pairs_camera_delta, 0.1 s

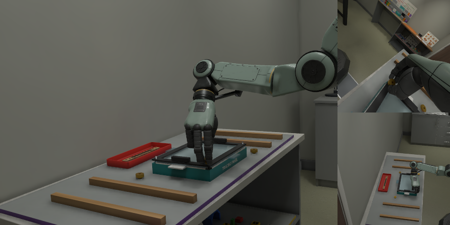R 109 126 1073, 6 99 15, -34 16 -93, 16, tips 18 38 148, 30 74 150, 8 72 150, -13 52 67. Base. Camera 370, -6 -99 -15

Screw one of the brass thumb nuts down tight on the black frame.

position x=+2 y=+1 z=-1 rotation rx=+1.4 ry=+19.2 rz=+2.7 grip=-15 thumb thumb_x=+4 thumb_y=+17 thumb_z=-5 index index_x=-1 index_y=-9 index_z=-3 middle middle_x=+0 middle_y=-5 middle_z=-2 ring ring_x=+0 ring_y=+0 ring_z=+0 | base forward=+0 left=+0 turn_left=+0.0
